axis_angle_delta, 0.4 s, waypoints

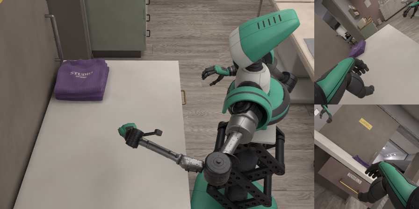R 260 -413 813, 67 28 -68, 64 25 73, 61, tips 15 9 125, 21 85 126, 4 85 125, -12 84 122, -28 87 109. L 504 313 976, 11 -19 -98, -49 84 -22, 47, tips 15 -16 124, 21 -77 125, 4 -78 125, -13 -78 122, -28 -80 109. Base. Camera 134 1310 2139, 19 -72 -67, -97 -26 1

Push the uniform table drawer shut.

done
